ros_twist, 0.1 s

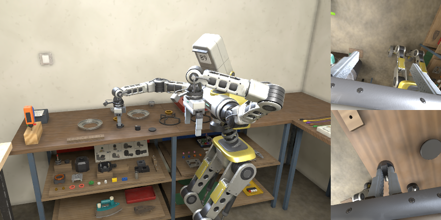R 545 -376 77, 0 0 -100, -18 -98 0, 11. L 322 346 344, 0 0 -100, 0 -100 0, 110. Base. Camera 689 1279 789, -25 -90 -35, -97 26 1

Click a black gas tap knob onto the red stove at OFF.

right_twist: {linear: {x: 0.000, y: 0.000, z: 0.000}, angular: {x: 0.00, y: 0.00, z: 0.00}}
right_gripper: {position: 0.000}
left_twist: {linear: {x: 0.000, y: 0.000, z: 0.000}, angular: {x: 0.00, y: 0.00, z: 0.00}}
left_gripper: {position: 0.110}
cmd_vel: {linear: {x: -0.094, y: 0.000}, angular: {z: 0.00}}
